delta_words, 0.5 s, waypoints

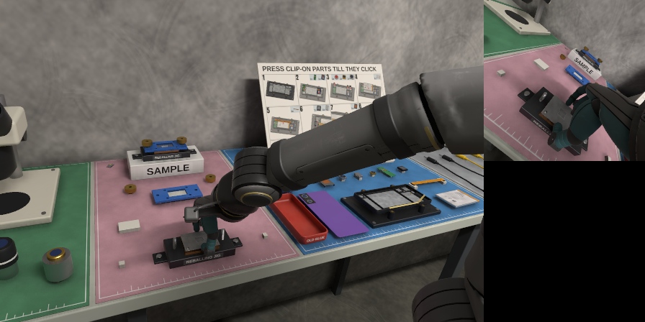R -45 385 466, -16 99 -5, -37 -1 93, 24, tips 14 14 90, 13 65 91, 5 37 57. Base. Camera 407, 3 43 90, 100 -7 0

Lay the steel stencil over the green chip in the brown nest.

R down 3 tipaway 0 open 4t499496501i499504501m500500503 B500500500
